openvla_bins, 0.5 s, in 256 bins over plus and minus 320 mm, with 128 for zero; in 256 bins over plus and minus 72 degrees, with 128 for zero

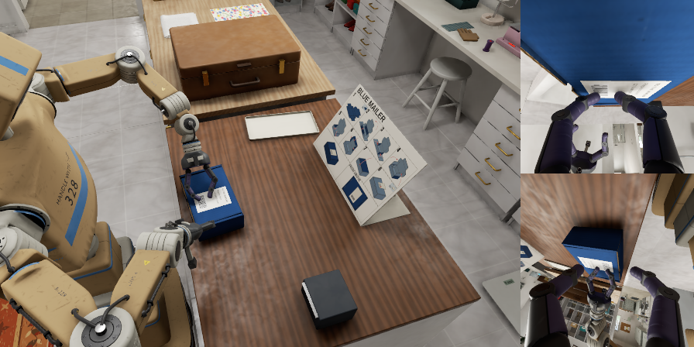R -186 157 1013, 8 1 100, -95 29 7, 70, tips 0 -43 146, 0 43 146. L -186 72 1164, 22 97 10, 94 -24 24, 21, tips 0 19 146, 0 -18 146. Base. Camera 1865, 1 -67 -75

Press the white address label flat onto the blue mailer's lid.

128 128 128 128 128 128 141 128 128 128 128 128 128 107 94 134 134 127 130 143 128 138 128 128 118 128 128 128 128
